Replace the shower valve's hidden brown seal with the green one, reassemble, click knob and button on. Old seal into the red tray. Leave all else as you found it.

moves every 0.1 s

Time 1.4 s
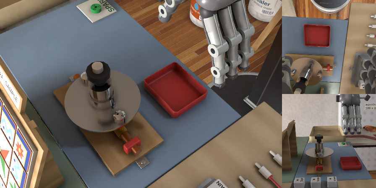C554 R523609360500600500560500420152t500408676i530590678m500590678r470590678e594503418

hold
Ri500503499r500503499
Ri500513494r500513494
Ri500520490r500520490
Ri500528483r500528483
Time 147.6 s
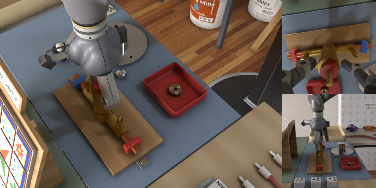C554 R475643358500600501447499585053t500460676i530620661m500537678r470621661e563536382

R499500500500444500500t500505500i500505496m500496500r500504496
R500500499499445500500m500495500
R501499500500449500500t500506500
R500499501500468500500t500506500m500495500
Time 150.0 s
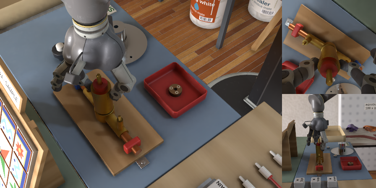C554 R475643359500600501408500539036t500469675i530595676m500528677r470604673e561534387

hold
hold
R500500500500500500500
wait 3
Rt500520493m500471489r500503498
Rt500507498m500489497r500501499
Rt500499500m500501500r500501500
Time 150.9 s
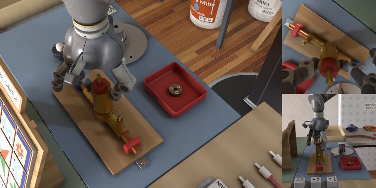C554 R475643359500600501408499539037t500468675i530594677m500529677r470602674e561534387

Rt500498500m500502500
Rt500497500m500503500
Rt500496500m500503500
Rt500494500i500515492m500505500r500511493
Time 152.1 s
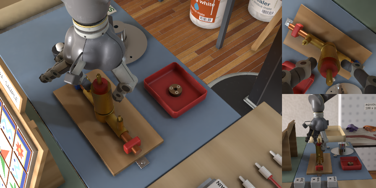C554 R475643359500600501408500539051t500461675i530624658m500536678r470623658e561534387

R500499500t500495500m500505500
R499497499i500503497
R499494499499498500500i500504496
R503493507499494500500
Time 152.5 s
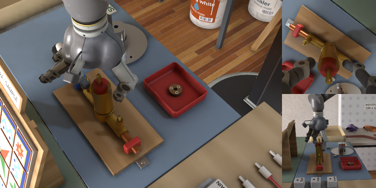C554 R475642358500600500407500538059t500458675i530621660m500540677r470624657e561533387

R507493518500490500500i500505496
R509495535500483500500m500501501
R508498549500475500500i500503497
R503500558500471500500
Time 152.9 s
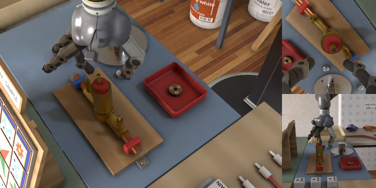C554 R478640373499600500401499512061t500457675i530625657m500542678r470624657e564525396

R498500562500470499500
R498502563500469499500
R500505563500468500500
R502509559500469500500
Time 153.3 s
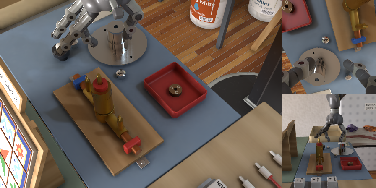C554 R478641400500600499406499465062t500457675i530625656m500542678r470624657e562520412

R501512552501471500500
R500511539501482500500
R501508525500494500500
R501504512
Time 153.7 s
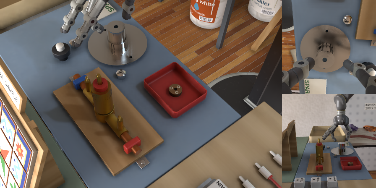C554 R479646418500600499420499440062t500457675i530625656m500542678r470624657e560519421

R501501503501500500500
R500500500
hold
R500502500
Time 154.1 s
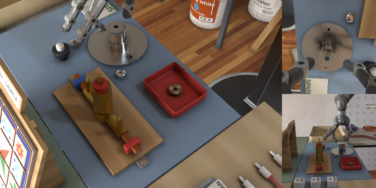C554 R479646419500600500420500439062t500457675i530625656m500542678r470624657e560520421

R501511500500501500500
R503521501t500504501m500495500
R502524501500501500500t500511501m500488500
R500521500t500506499i500498502m500490498r500498502
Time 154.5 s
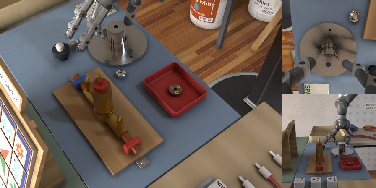C554 R480654420500600500420500441054t500460676i530625656m500537679r470624657e556522421

R500512500t500502500i500500501m500497500r500501500
Rt500503499m500496499
R500500500500500500500t500513497i500497503m500482495r500497503
Rt500522494i500493506m500468489r500493506
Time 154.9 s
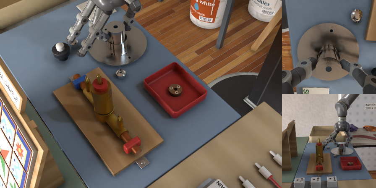C554 R480657420500600500419500441046t500464676i530624658m500533678r470624658e555524421

Rt500525492i500491508m500464486r500491508
Ri500491507r500491507
Ri500492506r500493505
Ri500494504m500464486r500494504
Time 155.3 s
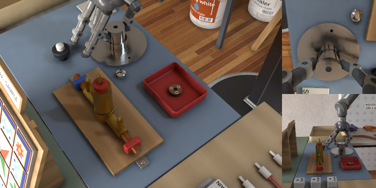C554 R479657420500600500419500441043t500465675i530611668m500532677r470613667e555524420

R500499500r500494504
R500495500i500500499r500493504
R500489499
R500475495i500503498r500495503
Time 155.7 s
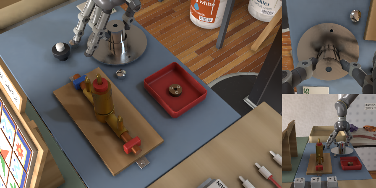C554 R479655419500600500419500441043t500465675i530603673m500531677r470605672e556523421

R500462489r500495503
R499452478
R497449468
R497450460
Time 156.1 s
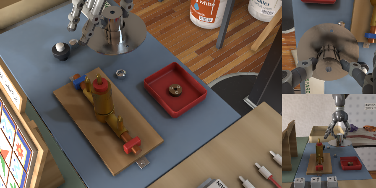C554 R479636410499600500419499441043t500465675i530604673m500531677r470600674e564517419

R497453457
R497457454500499499500
R496462451
R495471446500499500500
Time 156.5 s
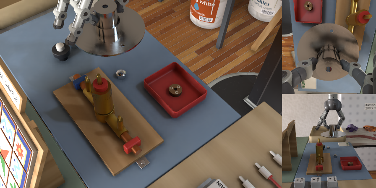C554 R477616390500600500420500440043t500465675i530604673m500531677r470600675e568516413

R495481442
R496492441
R496501445
R497506460
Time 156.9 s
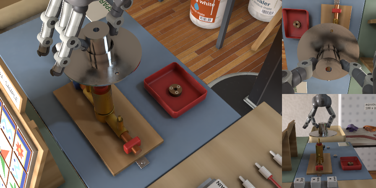C554 R475612364500600500420500440043t500465675i530604673m500531677r470600675e564522403

R498509475
R499512489
R500515497
R500515500
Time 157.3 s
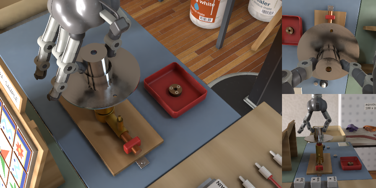C554 R475618357500600500420500440043t500465675i530604673m500531677r470600675e561526399

R500512501
R500507501
hold
hold
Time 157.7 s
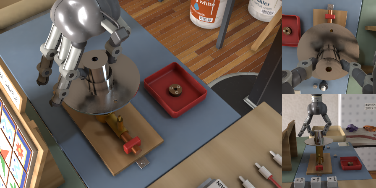C554 R474622357500600500420500440043t500465675i530604673m500531677r470600675e561526399

hold
R501500500500498500500
R501502500500496500500
R501504500500495500500
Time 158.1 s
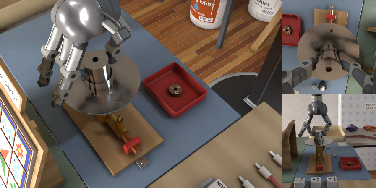C554 R475622357500600500422500437043t500465675i530604673m500531677r470600675e561526399

R501504500500496500500
R501504500500498500500
R500504500500499500500
R500504501
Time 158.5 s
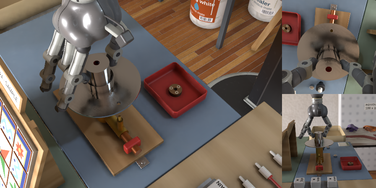C554 R475625357500600500425500434043t500465675i530604673m500531677r470600675e560527399

R500504501
R500504500
R500504500
R501504500
